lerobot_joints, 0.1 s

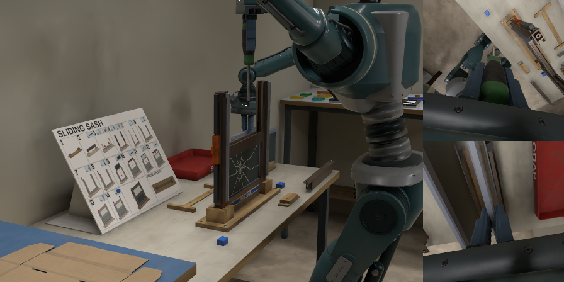R joints 86 52 -111 71 96 -67 -73, 522 -395 141, -1 -1 -100, 100 2 -1, 9. L joints 145 52 -103 128 135 -95 110, 267 179 486, 0 0 -100, 59 -81 0, 29. Torso joints 432. Base. Camera -308 1478 558, 45 -87 -21, -89 -46 0
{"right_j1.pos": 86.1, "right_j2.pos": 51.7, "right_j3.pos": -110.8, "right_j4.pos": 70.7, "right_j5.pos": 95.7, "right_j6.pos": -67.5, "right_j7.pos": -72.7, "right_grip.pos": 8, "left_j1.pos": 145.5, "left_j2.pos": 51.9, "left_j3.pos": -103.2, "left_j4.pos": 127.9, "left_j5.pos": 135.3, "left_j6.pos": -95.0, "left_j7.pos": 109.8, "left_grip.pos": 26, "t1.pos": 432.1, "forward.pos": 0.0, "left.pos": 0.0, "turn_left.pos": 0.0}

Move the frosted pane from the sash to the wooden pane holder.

{"right_j1.pos": 84.7, "right_j2.pos": 51.2, "right_j3.pos": -110.7, "right_j4.pos": 69.8, "right_j5.pos": 95.5, "right_j6.pos": -66.4, "right_j7.pos": -73.0, "right_grip.pos": 0, "left_j1.pos": 145.4, "left_j2.pos": 51.7, "left_j3.pos": -103.2, "left_j4.pos": 127.7, "left_j5.pos": 135.3, "left_j6.pos": -95.0, "left_j7.pos": 109.8, "left_grip.pos": 0, "t1.pos": 432.2, "forward.pos": 0.0, "left.pos": 0.0, "turn_left.pos": 0.0}
